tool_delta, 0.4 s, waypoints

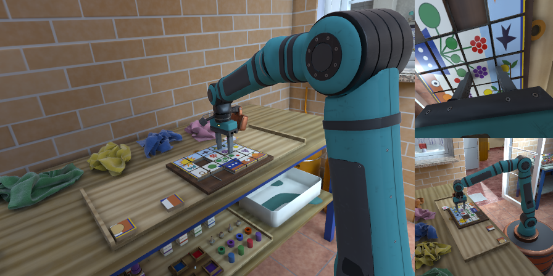R 34 407 897, 0 100 0, -63 0 78, 53. Camera 457, -3 37 93, 100 9 0

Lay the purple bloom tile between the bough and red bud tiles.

R500500500500500500515
